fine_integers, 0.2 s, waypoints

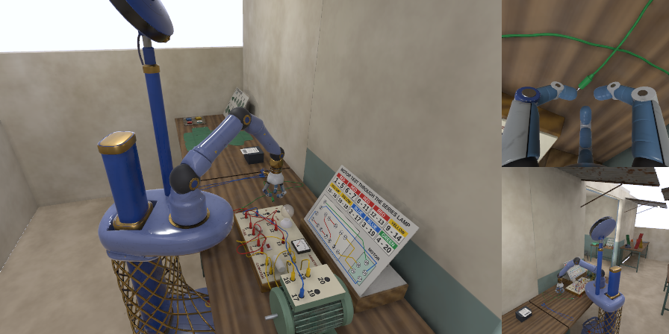R 416 389 39, 0 -1 -100, 93 36 -1, 28, tips 0 -22 133, 19 11 133, -19 12 133. Base. Camera 338 -886 909, -4 88 -48, 100 4 1
41587,38875,3902,17820,25851,-136,2836,0,-2204,13303,1929,1128,13297,-1890,1156,13289,0,0,0

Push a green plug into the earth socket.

41543,39874,402,17839,25840,-127,2827,0,-2212,13311,2022,1183,13253,-1879,1157,13295,-3,-28,-2
